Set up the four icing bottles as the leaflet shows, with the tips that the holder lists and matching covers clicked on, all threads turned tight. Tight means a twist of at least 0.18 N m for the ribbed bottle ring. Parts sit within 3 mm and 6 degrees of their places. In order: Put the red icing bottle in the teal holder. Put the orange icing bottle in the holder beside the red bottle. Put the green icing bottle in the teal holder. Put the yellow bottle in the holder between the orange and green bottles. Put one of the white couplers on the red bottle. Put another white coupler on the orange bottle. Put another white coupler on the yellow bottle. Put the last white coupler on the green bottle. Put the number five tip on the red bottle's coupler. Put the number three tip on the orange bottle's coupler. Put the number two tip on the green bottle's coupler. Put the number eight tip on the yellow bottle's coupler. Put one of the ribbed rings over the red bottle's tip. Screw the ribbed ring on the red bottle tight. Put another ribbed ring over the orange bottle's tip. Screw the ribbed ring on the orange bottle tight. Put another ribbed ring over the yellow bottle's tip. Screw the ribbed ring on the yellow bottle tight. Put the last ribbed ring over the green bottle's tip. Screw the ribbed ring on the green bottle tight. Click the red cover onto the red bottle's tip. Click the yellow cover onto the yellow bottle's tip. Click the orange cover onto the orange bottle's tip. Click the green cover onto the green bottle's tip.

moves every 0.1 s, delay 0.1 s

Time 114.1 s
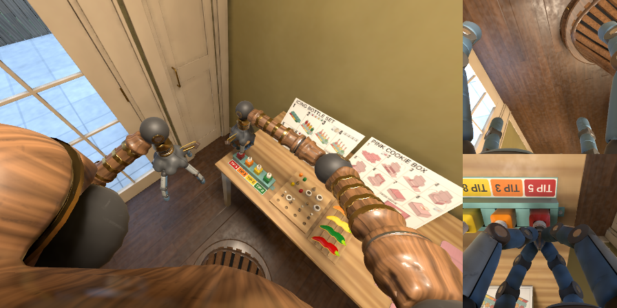C556 R517703394500600500502500600013t500483679i517500679m499516679r484500679e587627316 L445670333500600499596500472195t500610679i610500679m500390679r390500679e365638280

R500501497
R500503497
R500504498
R501505499
R501505499
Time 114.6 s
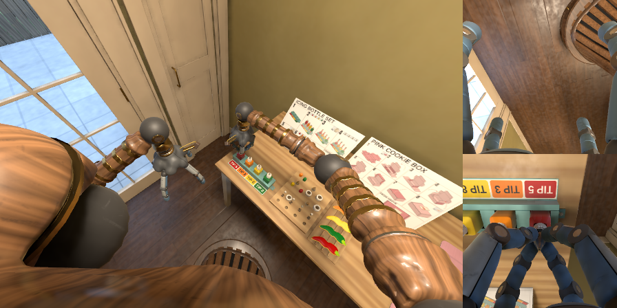C556 R516705393500600500502500600013t500483679i517500679m499516679r484500679e587628315 L445670333500600499596500472195t500610679i610500679m500390679r390500679e365638280

R500504498
R500504498
R501503499
hold
hold
R501499499
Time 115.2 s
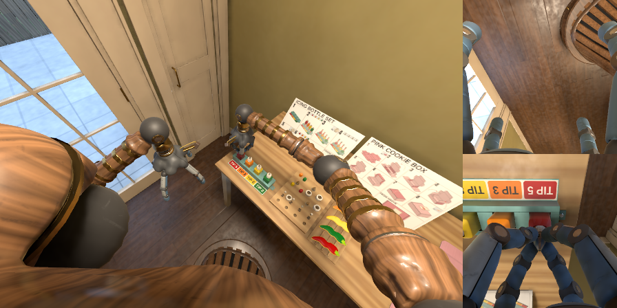C556 R516707393500600500502500600013t500483679i517500678m499516679r484500679e586629315 L445670333500600499596500472195t500610679i610500679m500390679r390500679e365638280

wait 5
R501500498t500503498i496500498m500495497r504500498
Rt500499500i499500500m500499500r501500500
R501500498500501500500i501500500m500501500r499500500
Rt500498500i502500500m500502500r498500500
Rt500498500m500502500r498500500
R500499499t500497500i503500500m500503500r497500500
